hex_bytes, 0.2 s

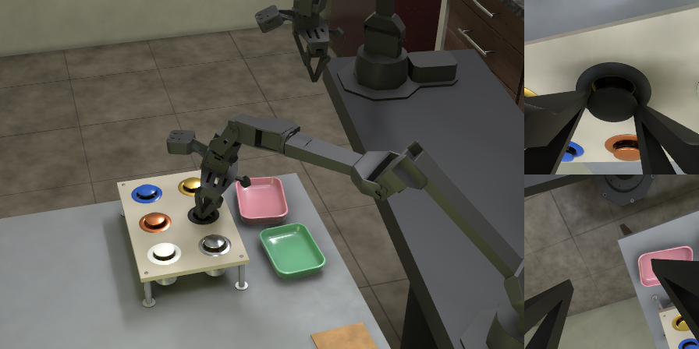R 109 875 1600, -1 100 1, 18 1 -98, 66. L -100 1037 1338, -35 93 4, -19 -3 -98, 37. Camera 1131, 1 58 81, 100 -1 0

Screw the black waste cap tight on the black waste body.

8008008008008008000007FD806804A16846D2B97F
